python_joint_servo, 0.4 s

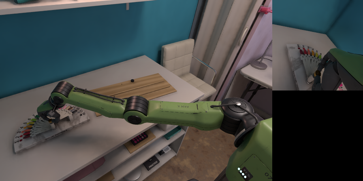R joints 76 27 28 -68 10, 724 -489 69, 1 -1 -100, 83 -56 1, 4, tips 17 33 106, 18 60 108, 6 44 66, -10 41 59. Torso joints 558. Base. Camera 517 68 659, -26 -73 -64, -95 30 4
arm.servo_j([1.330, 0.466, 0.483, -1.185, 0.175])
arm.gripper.move(0.004)
arm.move_thumb(0.017, 0.033, 0.106)
arm.move_index(0.018, 0.060, 0.108)
arm.move_middle(0.006, 0.044, 0.066)
arm.move_ring(-0.010, 0.041, 0.059)
torso.move(0.558)
base.move(0.000, 0.000, 0.000)

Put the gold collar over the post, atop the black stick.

arm.servo_j([1.323, 0.465, 0.466, -1.163, 0.178])
arm.gripper.move(0.002)
arm.move_thumb(0.017, 0.034, 0.105)
arm.move_index(0.018, 0.057, 0.106)
